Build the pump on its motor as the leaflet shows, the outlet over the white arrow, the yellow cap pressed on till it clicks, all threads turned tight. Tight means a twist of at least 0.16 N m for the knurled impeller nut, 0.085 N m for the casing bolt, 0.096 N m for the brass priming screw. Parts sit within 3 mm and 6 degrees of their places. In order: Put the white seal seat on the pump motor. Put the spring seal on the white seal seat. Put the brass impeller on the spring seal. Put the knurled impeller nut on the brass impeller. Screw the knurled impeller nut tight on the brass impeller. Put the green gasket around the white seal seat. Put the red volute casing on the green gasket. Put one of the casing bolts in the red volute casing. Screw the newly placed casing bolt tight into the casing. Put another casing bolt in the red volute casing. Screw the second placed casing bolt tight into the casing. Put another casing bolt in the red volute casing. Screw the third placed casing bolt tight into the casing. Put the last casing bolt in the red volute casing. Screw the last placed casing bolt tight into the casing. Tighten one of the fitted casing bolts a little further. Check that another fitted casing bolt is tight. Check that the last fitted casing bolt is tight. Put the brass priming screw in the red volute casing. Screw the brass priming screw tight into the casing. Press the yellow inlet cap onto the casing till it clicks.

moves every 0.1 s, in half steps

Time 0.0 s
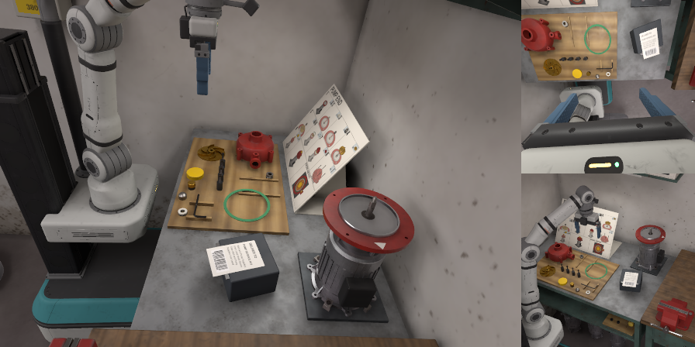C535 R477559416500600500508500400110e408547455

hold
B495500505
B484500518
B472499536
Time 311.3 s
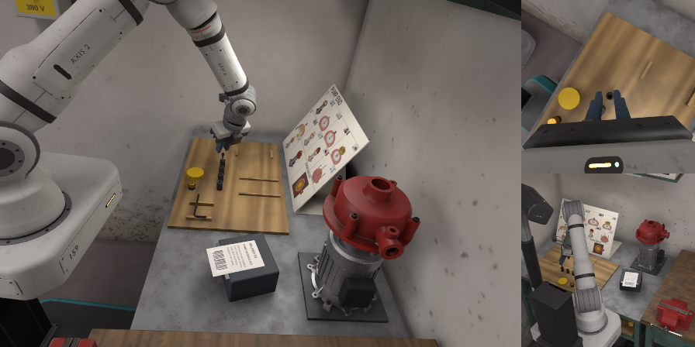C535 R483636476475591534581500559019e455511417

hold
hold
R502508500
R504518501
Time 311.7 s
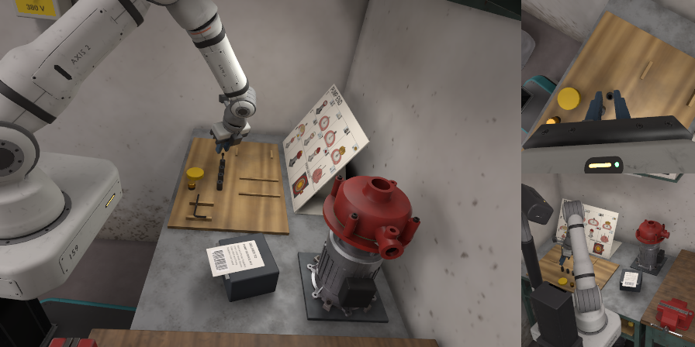C535 R483637475475590534580500559019e455511418

R504522501
R502518500
R500510500
hold
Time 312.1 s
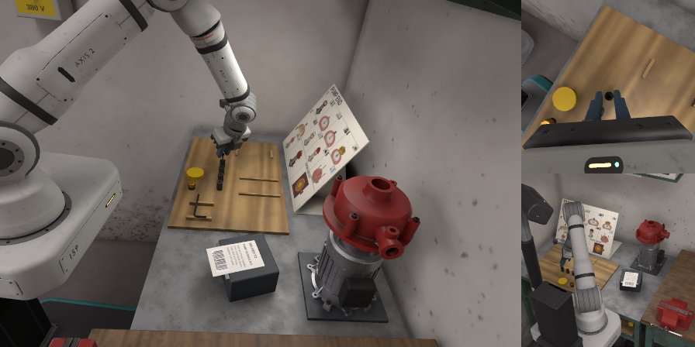C535 R484640476475590534581500559019e457514419

hold
R500498500500500500481
hold
hold
hold
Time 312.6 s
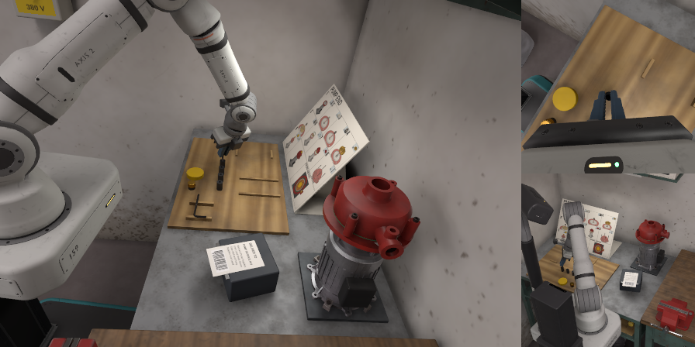C535 R484640476475590534581500559008e457514419

hold
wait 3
R500484500
R500468500
R500456500
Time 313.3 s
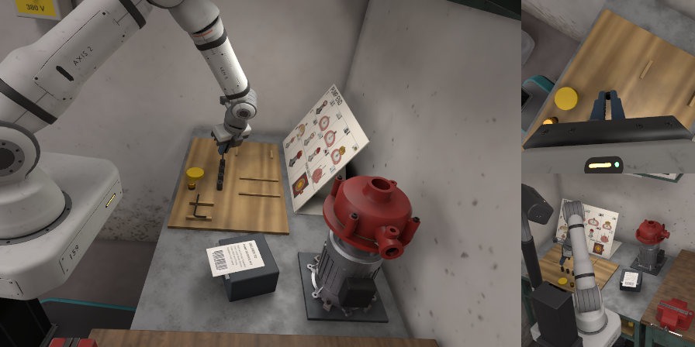C535 R484637476475590534581500559008e456512418

R500448500
R500428500
R500408498
R504398491498504500500
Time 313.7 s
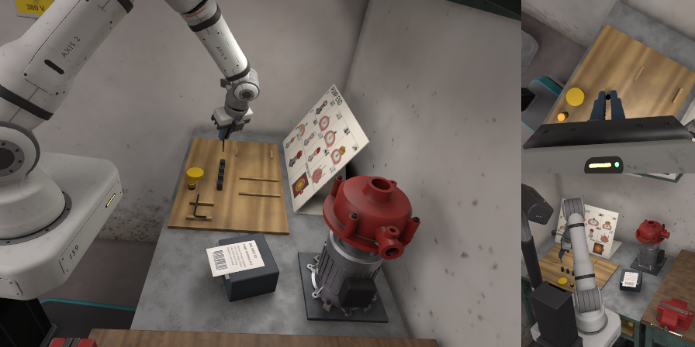C535 R484622475475590535581500559008e450503412

R512400480496508497500
R526412458497514495500
R536426440495520493500
R545440425495526493500
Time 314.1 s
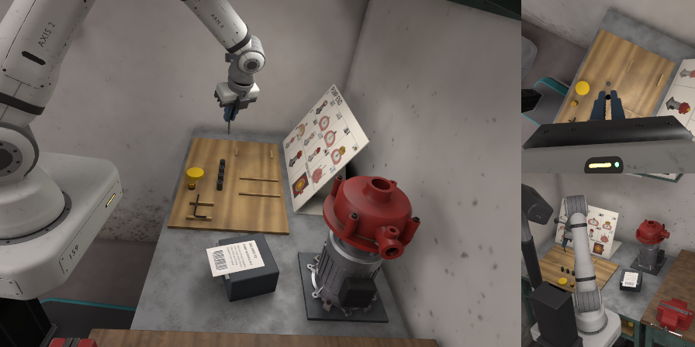C535 R489603467482592535586498550008e442493401

R548448419496530491500
R550454416496530491500
R550454416496530489500
R550454416496530489500
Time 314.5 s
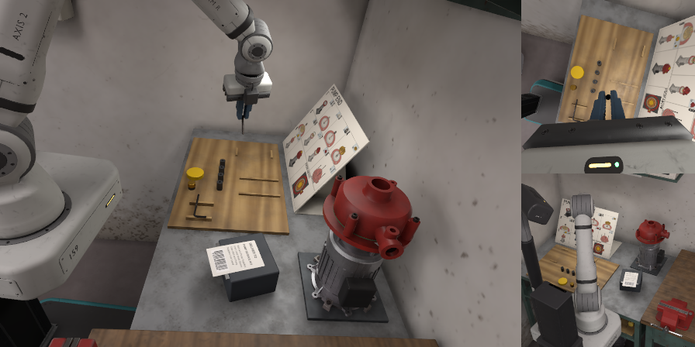C535 R499592449496594535595493530008e436486389

R548454415498532489500
R550454416500532490500
R550452416502530490500
R550452416502530490500
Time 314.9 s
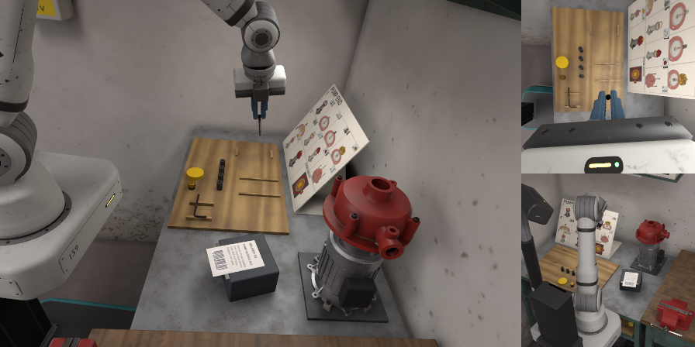C535 R510582431511593534599486507008e430481380

R550452416502530488500
R550452416504530489500
R550454416506530491500
R556458417508530491500
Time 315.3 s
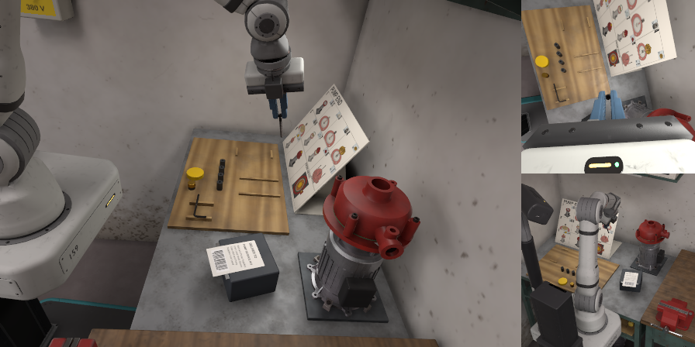C535 R521571412526591533596479484008e425479373

R564462420508530491500
R574470428509530496500
R581480436509530498500
R590490446510530500500
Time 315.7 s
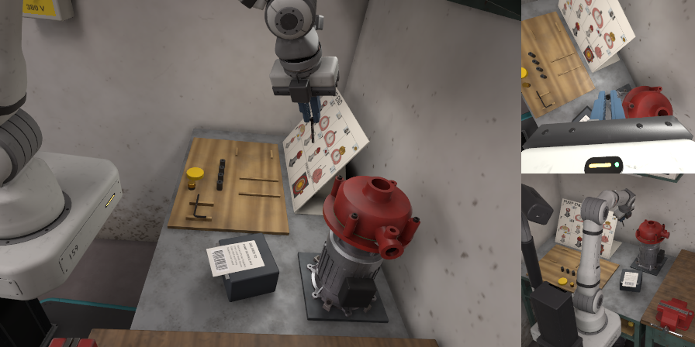C535 R536565396536588532589477461008e430480369

R596498453510528502500
R599506461509526506500
R599514470509524508500
R600516474509524506500
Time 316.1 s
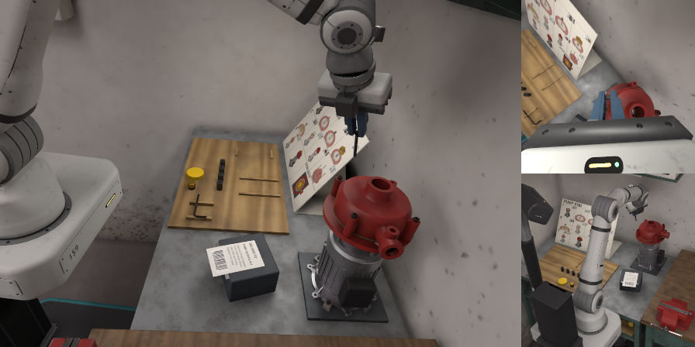C535 R558566388538587531581485443008e447488367

R598516476509522506500
R588518478508518514500
R575522481507514518500
R547520490503508517500
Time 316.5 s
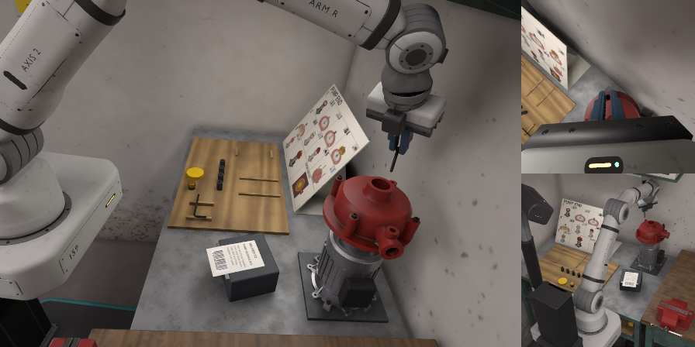C535 R577570383534589531573496432008e466502366

R519514497500502512500
R502504500499500506500
hold
hold
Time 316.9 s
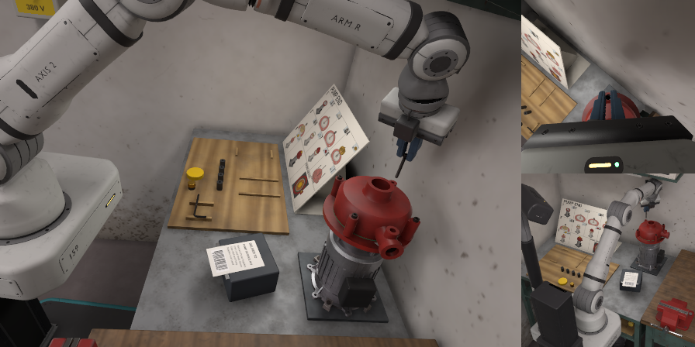C535 R580572382529591531572500431008e471507365

R496506499
R493512497502500500500
R495512495
R498510498
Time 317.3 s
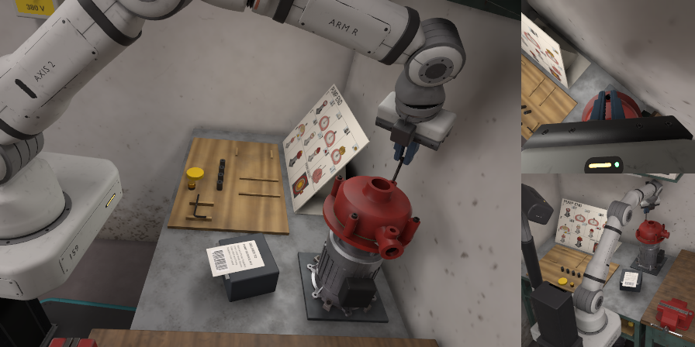C535 R579574382529590531572501431008e471507365

R498510500
R500510500
hold
R500502500500500502500
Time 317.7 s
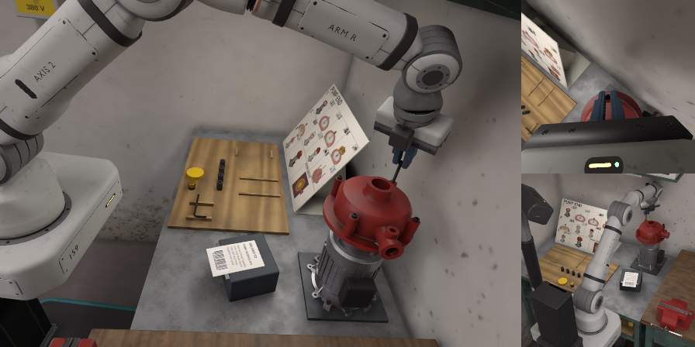C535 R579576382529590531572501431008e471507365

hold
hold
R498510500
R498518500
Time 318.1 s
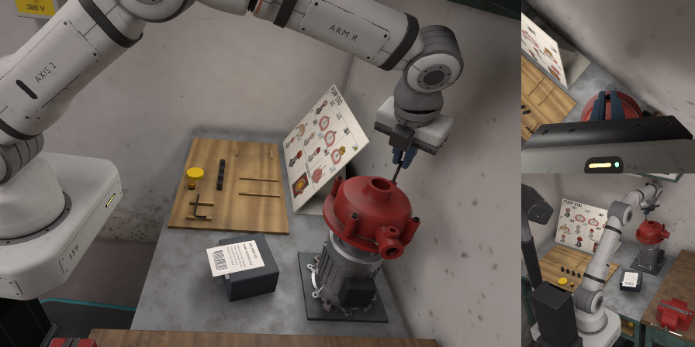C535 R579576382528591531572501431008e471507365

R500524500
R500526500
R498528500
R498528500
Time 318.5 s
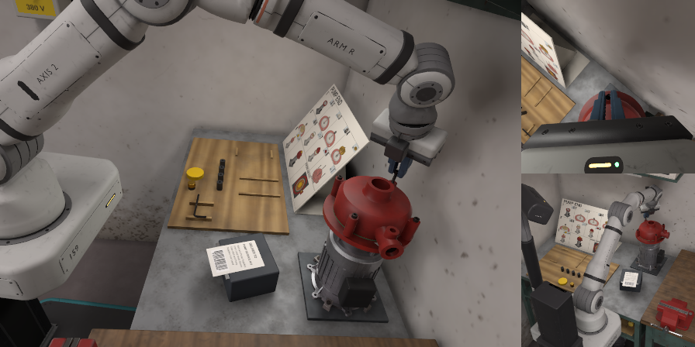C535 R578582382528591531572501431008e472508365

R500526500
R498522500
R498512500
hold
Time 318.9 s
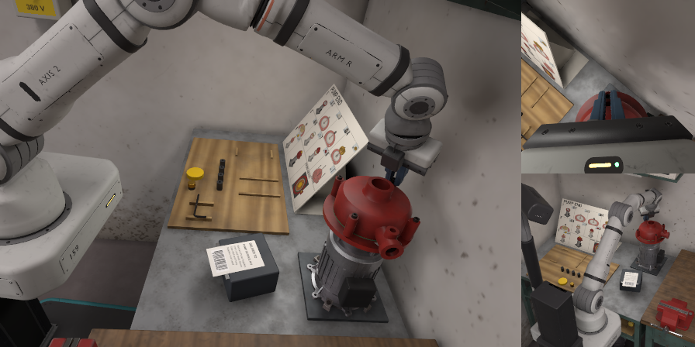C535 R579586382529590531572501431008e473509365

hold
R498504500
R498506498
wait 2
R498506500500500502510
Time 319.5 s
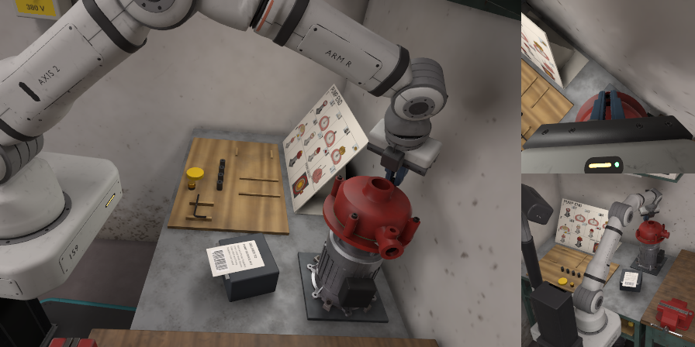C535 R579586382529590532572501431008e473509365

R498506500500500502508
hold
hold
R498498500496492501500
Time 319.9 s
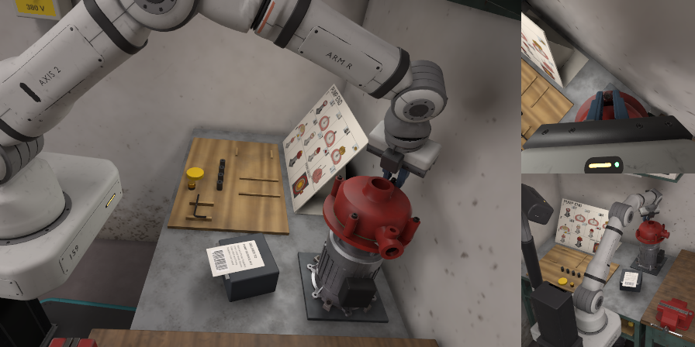C535 R578587382528591531573502431016e473509365

R498494502489478502500
R500494502481462505500
R500494502474450507500
R499496504472444509500
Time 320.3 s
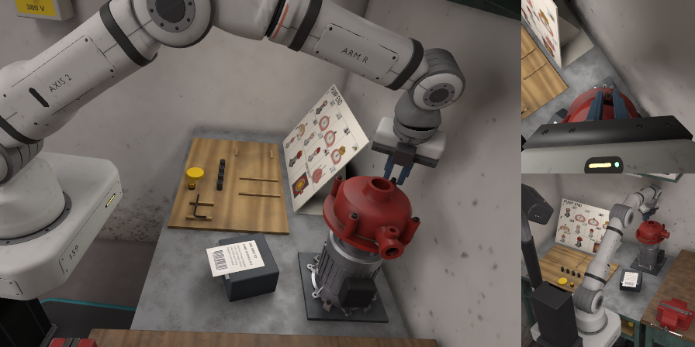C535 R578586382515596524590496457016e477514367

R499496504472442509500
R498496502472444509500
R497496504474446507500
R497498504476452508500
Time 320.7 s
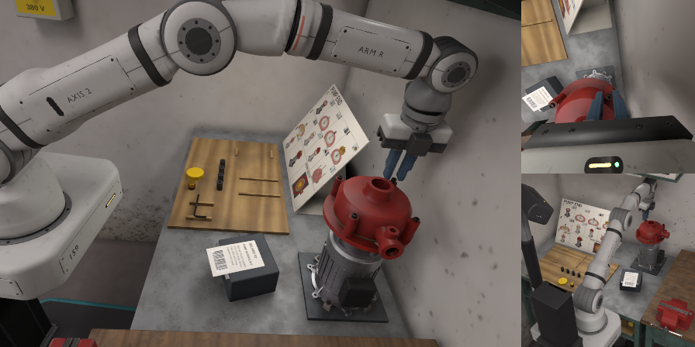C535 R578585383502600508600498498016e484524371

R500500502480464507500
R500502500489478504500
R498500500496490501500
hold
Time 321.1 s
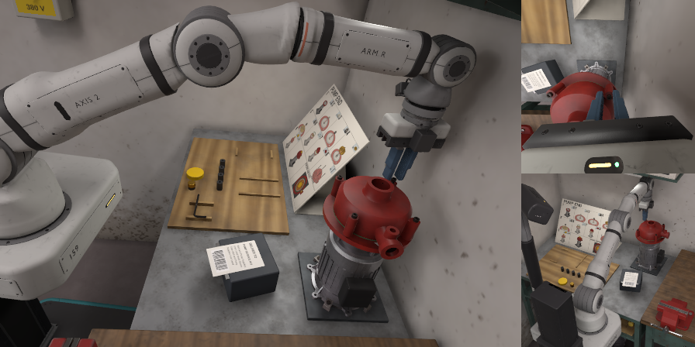C535 R578585383499600500599501513016e486529374

hold
hold
R502502502
R504504503
R504504503
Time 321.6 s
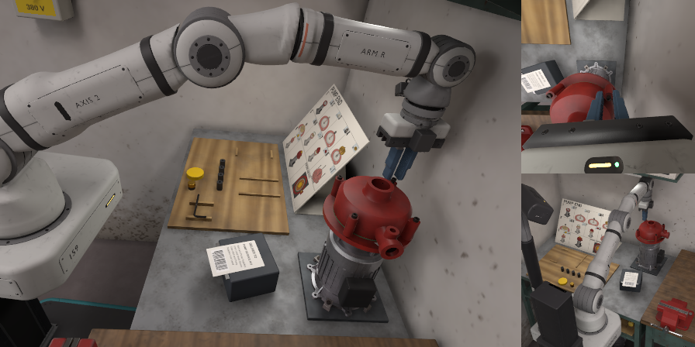C535 R578586383499600500599501513016e487530375

hold
hold
R498500500500500500484
hold
